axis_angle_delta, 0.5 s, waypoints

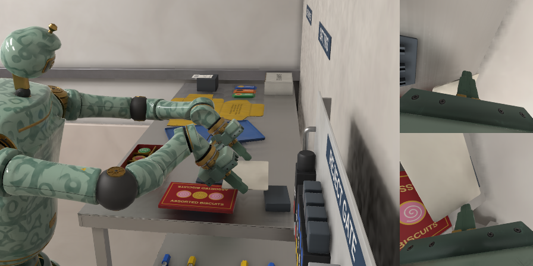R 723 -43 80, 71 -1 -71, 69 -20 69, 0. L 757 176 77, 68 -20 -71, 72 -1 70, 0. Base. Camera 623 -1121 651, -1 94 -35, 100 0 -3

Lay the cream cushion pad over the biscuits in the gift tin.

right position: -5.0 3.0 -0.1; rotation: 0.32 0.33 -0.89 1.9
left position: -4.1 2.1 0.0; rotation: -0.19 0.11 -0.98 3.4
base: 0.0 0.0 0.0
